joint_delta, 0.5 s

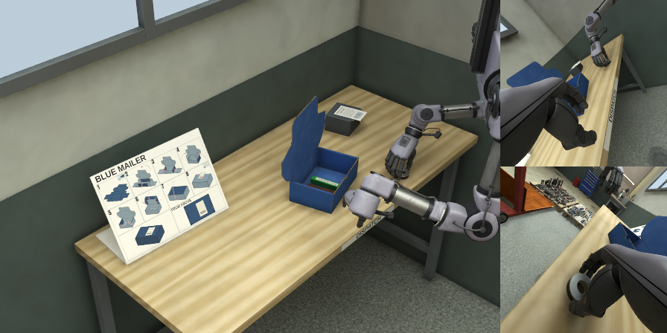R joints -33 18 118 47 -60 -58, 242 -249 19, 1 1 -100, 55 84 2, 53, tips 15 12 125, 23 80 126, 5 79 125, -14 78 122, -34 76 109. L joints 0 14 110 65 -94 -72, 394 174 131, 7 -24 -97, -5 97 -25, 44, tips 15 -17 124, 23 -76 126, 5 -76 125, -13 -77 121, -34 -77 110. Torso joints 595. Base. Camera 448 1797 1451, 14 -80 -58, -99 -17 -1

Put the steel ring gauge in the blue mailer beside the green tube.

R500500500500500500482t500515498i499491499m500496499r500494500l501496500 L500500500501501500499t500500500i500500500m500500500r500500500l500500500 B500500500
